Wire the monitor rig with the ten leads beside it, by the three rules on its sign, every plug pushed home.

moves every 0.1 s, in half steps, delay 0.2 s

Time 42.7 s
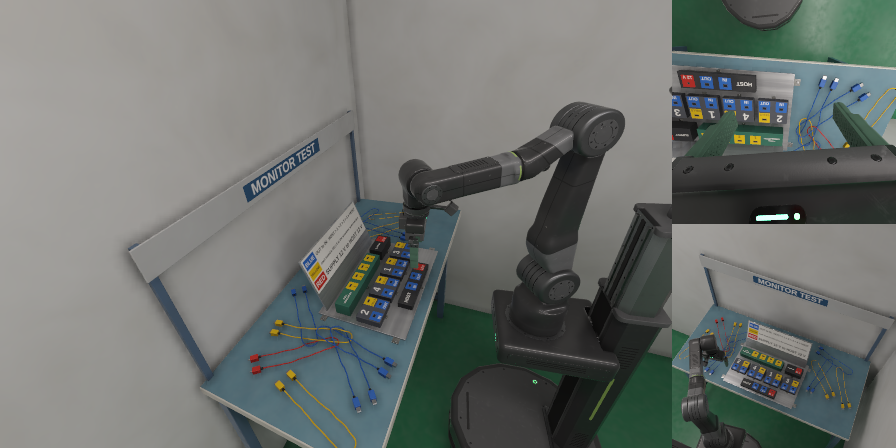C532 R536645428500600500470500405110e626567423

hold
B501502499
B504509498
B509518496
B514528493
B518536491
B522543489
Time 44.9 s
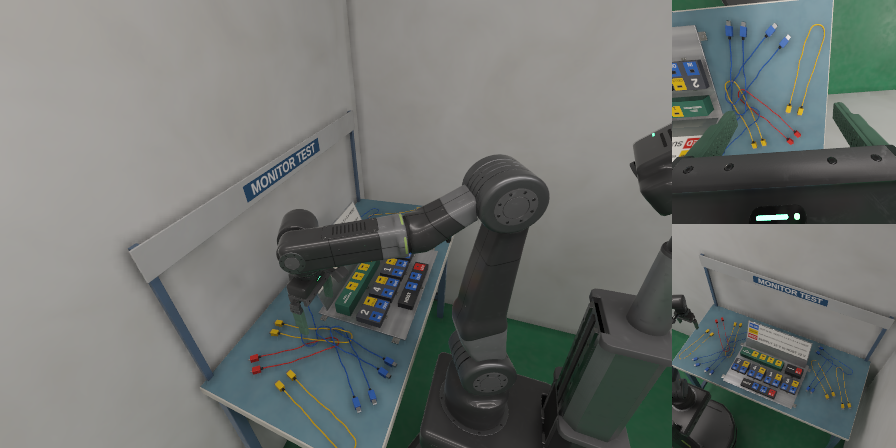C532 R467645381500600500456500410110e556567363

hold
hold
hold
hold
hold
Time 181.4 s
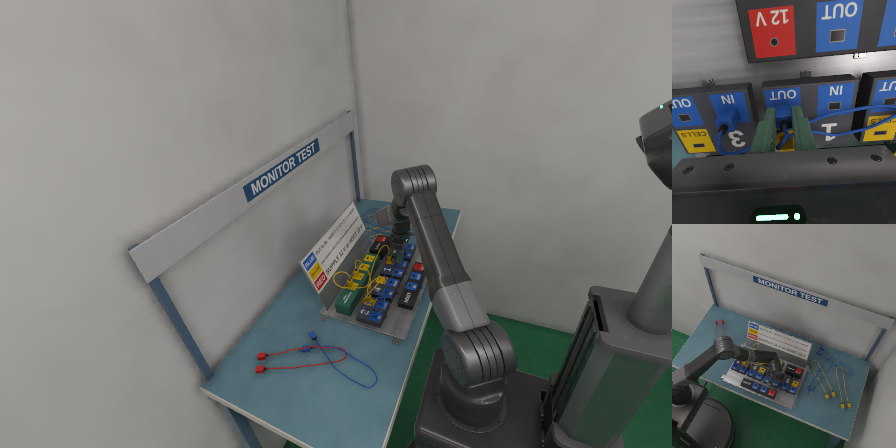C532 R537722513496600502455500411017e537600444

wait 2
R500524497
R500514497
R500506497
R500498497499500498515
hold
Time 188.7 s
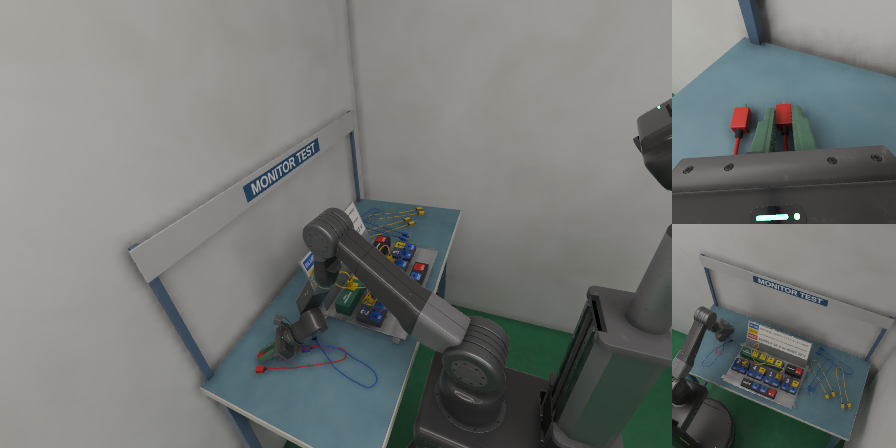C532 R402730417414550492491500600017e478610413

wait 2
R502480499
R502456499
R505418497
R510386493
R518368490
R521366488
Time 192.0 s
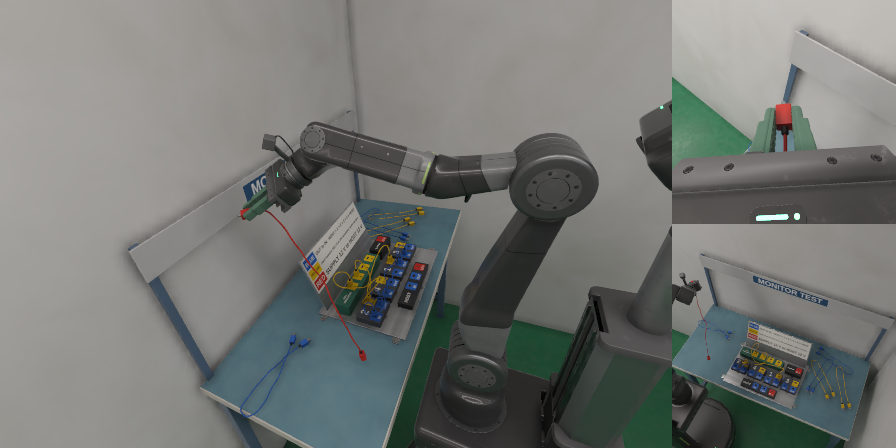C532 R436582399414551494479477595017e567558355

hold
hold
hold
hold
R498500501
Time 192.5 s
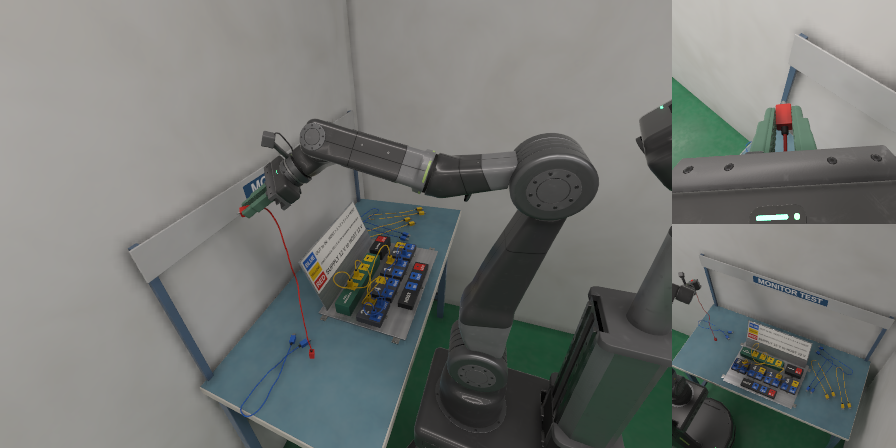C532 R436581399414551494479476595017e567558355

hold
hold
hold
R503502500502498499500
R509516506507496500500
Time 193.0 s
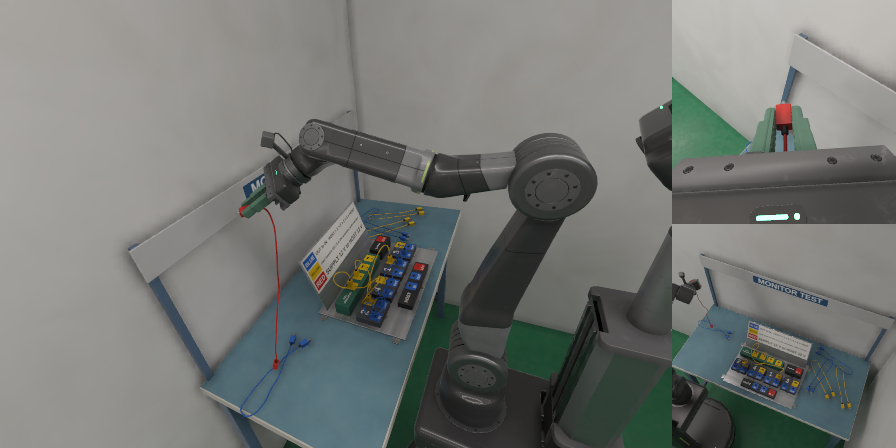C532 R436581399414551494479476595017e567558355

R515534514514494500500
R532558529523488498500
R547574543532484497500
R560578553535482497500
R566572559537482496500
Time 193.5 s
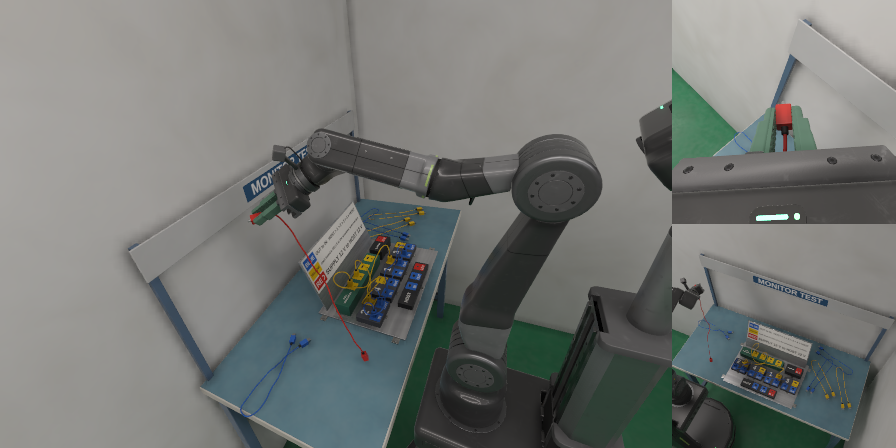C532 R441590403415552495472464589017e568558354

R572564564537482496500
R576558569535482495500
R581556573534482493500
R585554575534482493500
R588552577534482493500
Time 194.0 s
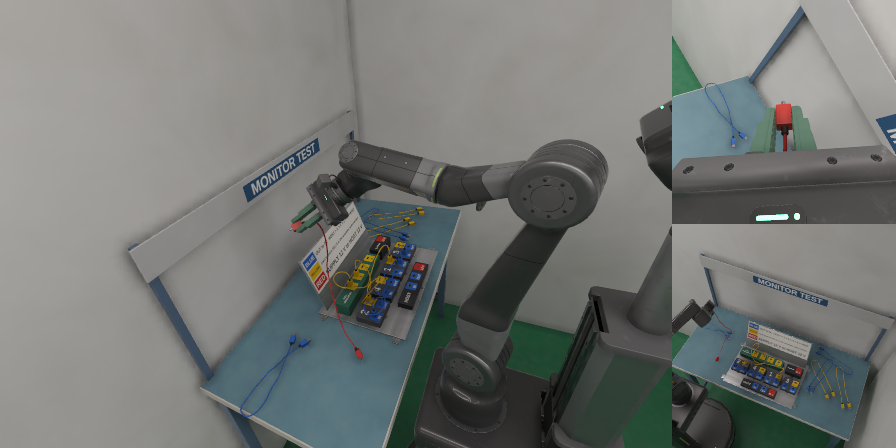C532 R459608420417556498458439567017e567558349

R591554580536480492500
R593554584536478492500
R597556586538478491500
R599556585536478489500
R600558584538478488500
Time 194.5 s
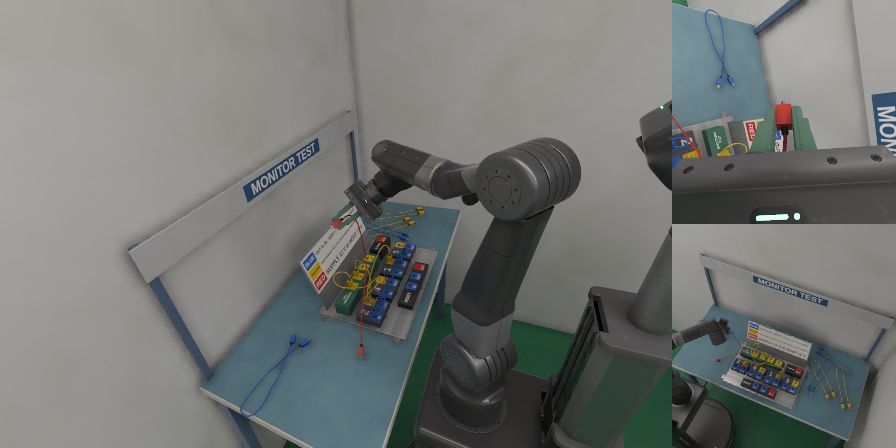C532 R481620439420560502446426539017e558557353

R599560585537478486500
R599562582537478486500
R598564580537476484500
R597566579537474484500
R597570579539472482500
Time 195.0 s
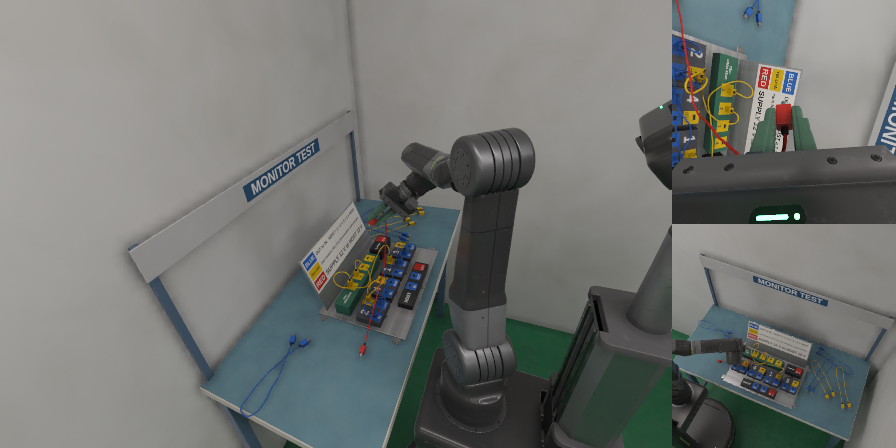C532 R510638464425566508434425498017e553557372

R597574579538472481500
R596576577538470478500
R592578575539468475500
R589584572539464472500
R584590568540462470500
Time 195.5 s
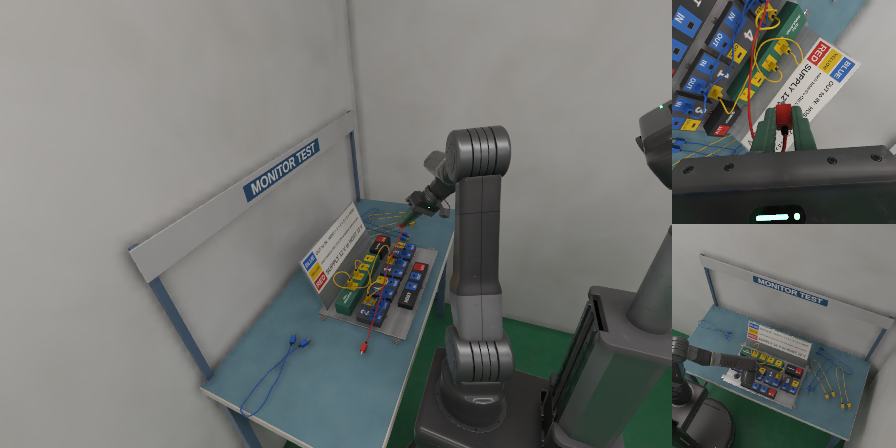C532 R534655482433573512429442460017e557563396

R573592561539460468500
R558594552537458466500
R539598541534458464500
R520602532530460467500
R497614524518474477500
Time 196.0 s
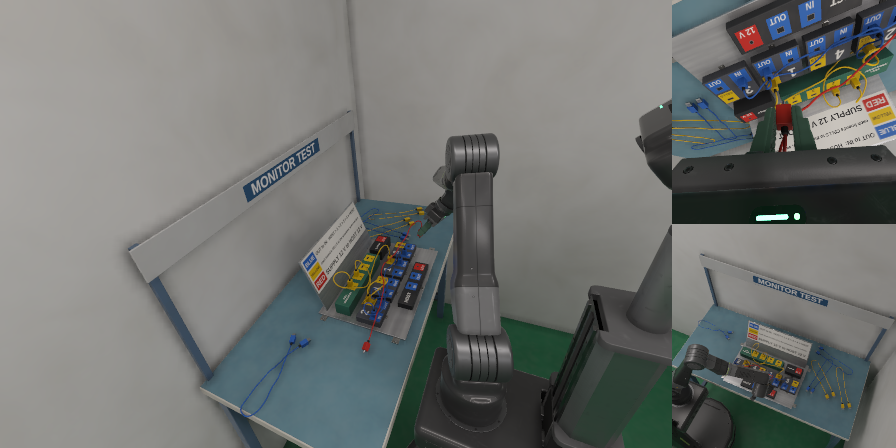C532 R556681500449584518443483420017e562573416

R480622517
R478612511
R485588506
R493556500
R496530498
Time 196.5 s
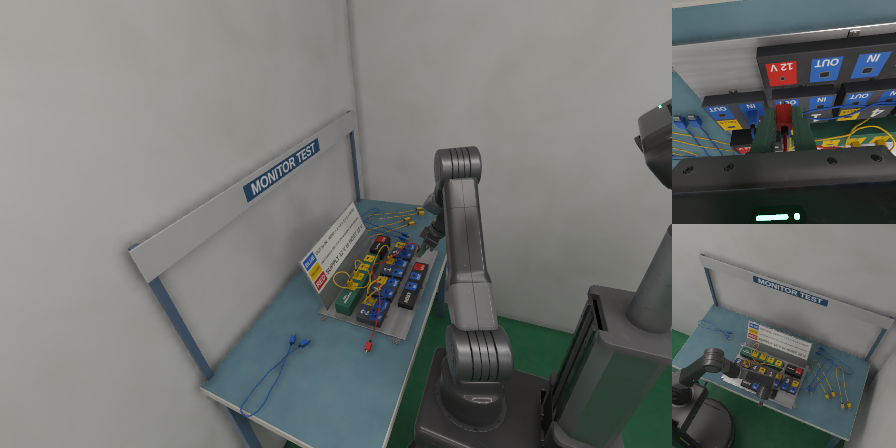C532 R555710505458588520455499411017e561586433

R499514498
R499510498
hold
hold
hold
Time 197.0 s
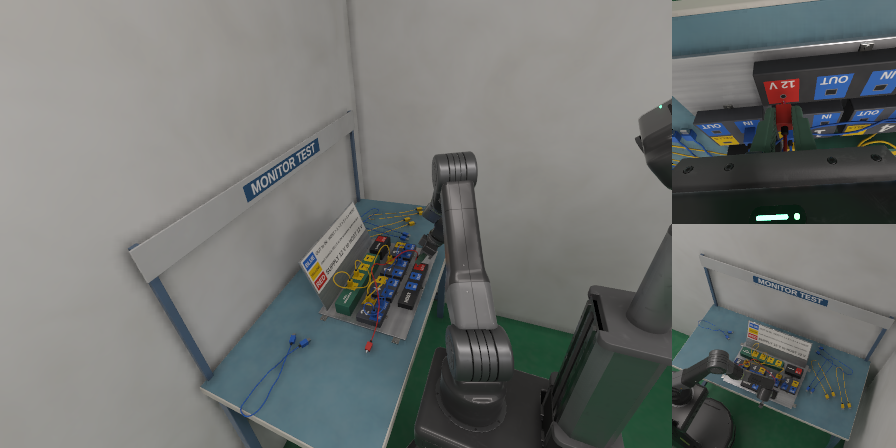C532 R554718505458588521455499411017e561591439

hold
hold
R500496497
hold
hold
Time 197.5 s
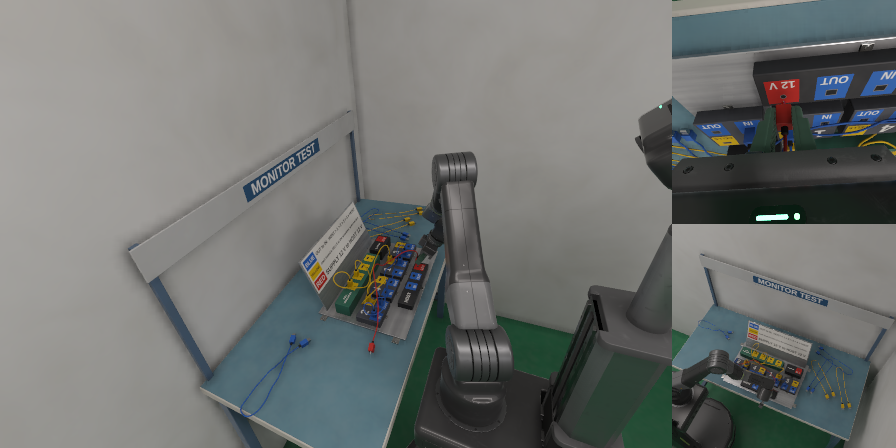C532 R554718506458588521455499411017e561591439

hold
R498502497
R498506497
R499510498
R499512498
R499514498
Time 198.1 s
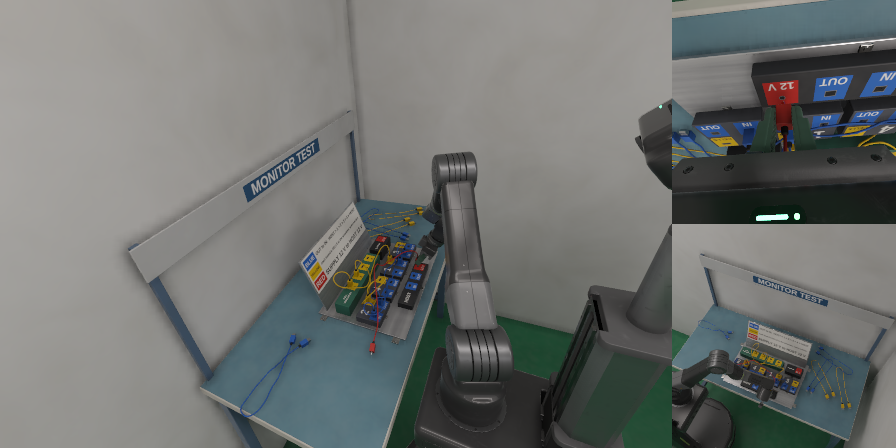C532 R554718505458588520455499411017e561591439

R499514498
hold
R498506497500500500500
hold
hold
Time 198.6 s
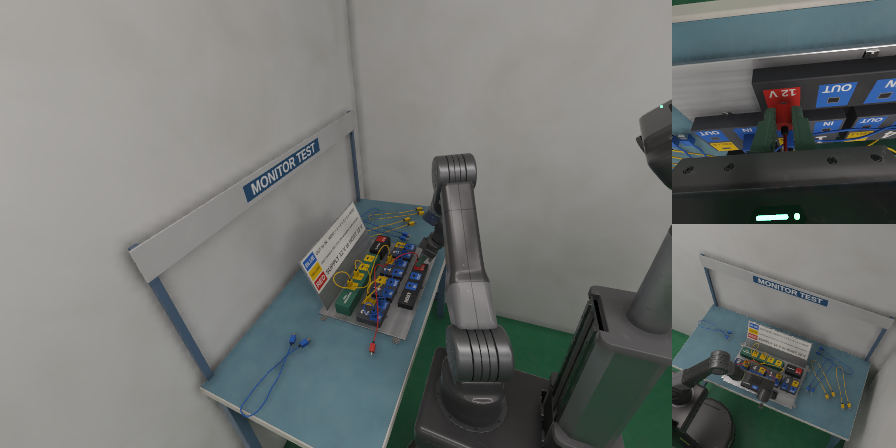C532 R554721505458588521455499411017e561593440

R498512497
R498520497
R498524497
R498524497
R496528498
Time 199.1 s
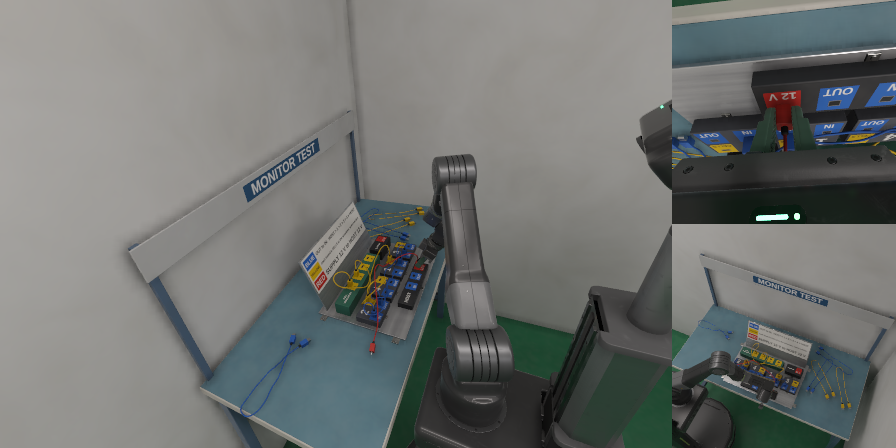C532 R554722505457588522455500411017e562593441

R496534498
R496536498
hold
hold
R496524498
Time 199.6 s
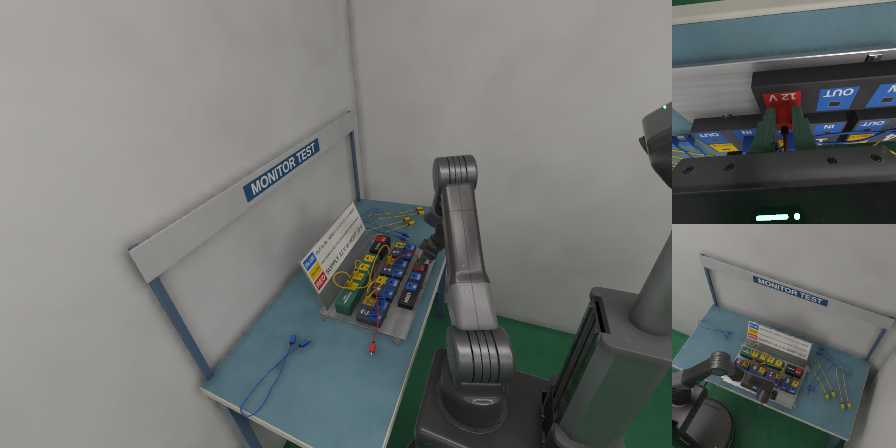C532 R554722505457587522455500411017e562594441

R496514498
R498506497
R498500497498500497515
R498498497
hold
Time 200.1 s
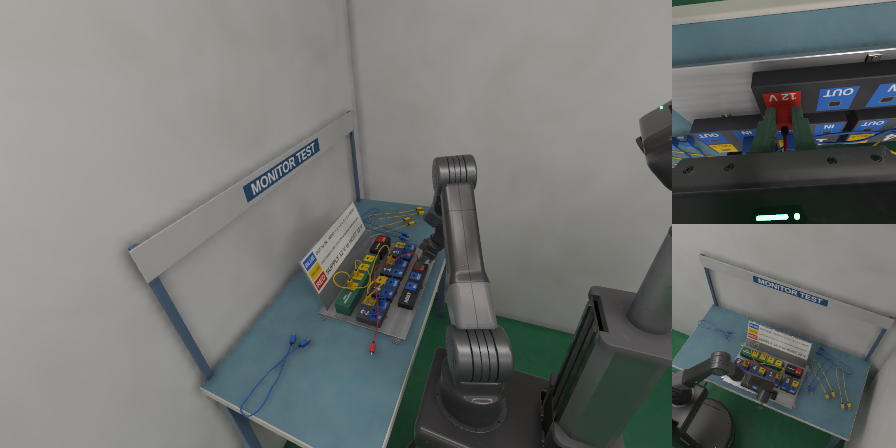C532 R554722505457588522455500411017e562594441

hold
hold
hold
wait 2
R505488497500500500503
R511472492
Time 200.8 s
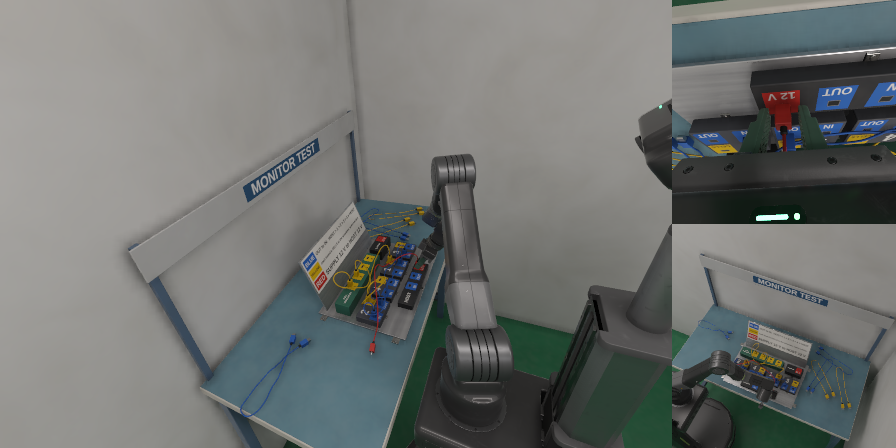C532 R554722505458588521455500411032e561593441

R521444481497502502500
R524420471489508505500
R513420459471518508500
R496438449454528511500
R476454441444534507500
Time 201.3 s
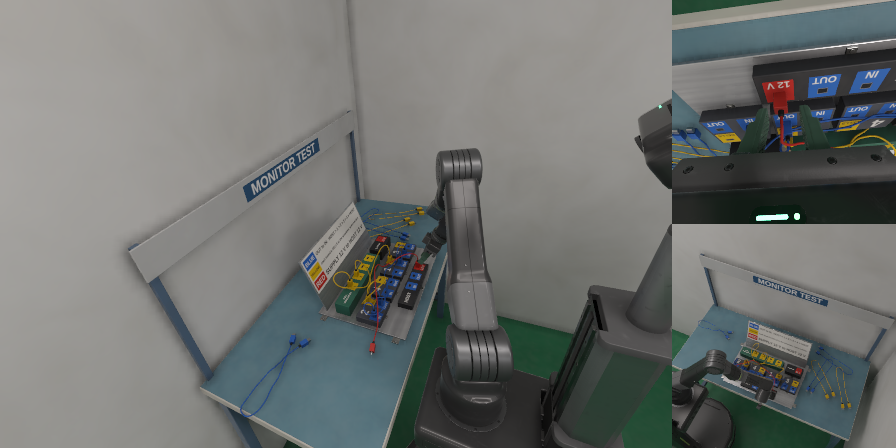C532 R557711502457588519452496412035e563586434

R463464433443534503500
R450472422444534497500
R442478414445534492500
R432484403446532486500
R423488398449532482500
